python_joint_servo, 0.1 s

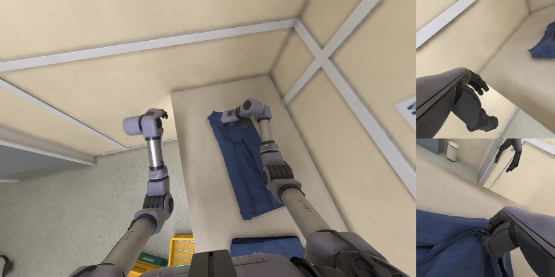R joints 31 8 60 -142 84 102, 563 -160 63, -3 -9 -100, 30 95 -10, 0, tips 16 51 119, 22 62 126, 5 59 125, -11 53 122, -30 55 110. L joints 21 -7 95 4 -77 -15, 591 198 133, 5 -2 -100, -96 27 -5, 58, tips 15 -10 124, 24 -83 125, 5 -83 125, -14 -83 122, -36 -84 110. Torso joints 595. Base. Camera 216 -6 802, 36 -4 -93, -11 -99 0
right.servo_j([0.536, 0.145, 1.050, -2.483, 1.465, 1.783])
right.gripper.move(0.000)
right.move_thumb(0.016, 0.051, 0.119)
right.move_index(0.022, 0.062, 0.126)
right.move_middle(0.005, 0.059, 0.125)
right.move_ring(-0.011, 0.053, 0.122)
right.move_little(-0.030, 0.055, 0.110)
left.servo_j([0.358, -0.119, 1.655, 0.064, -1.338, -0.261])
left.gripper.move(0.058)
left.move_thumb(0.015, -0.010, 0.124)
left.move_index(0.024, -0.083, 0.125)
left.move_middle(0.005, -0.083, 0.125)
left.move_ring(-0.014, -0.083, 0.122)
left.move_little(-0.036, -0.084, 0.110)
torso.move(0.595)
base.move(0.000, 0.000, 0.000)

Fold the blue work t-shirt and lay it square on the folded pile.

right.servo_j([0.529, 0.149, 1.028, -2.448, 1.426, 1.774])
right.move_thumb(0.020, 0.076, 0.102)
right.move_index(0.020, 0.035, 0.115)
right.move_middle(0.005, 0.047, 0.119)
right.move_ring(-0.011, 0.054, 0.121)
left.move_middle(0.005, -0.084, 0.126)
left.move_ring(-0.014, -0.084, 0.122)
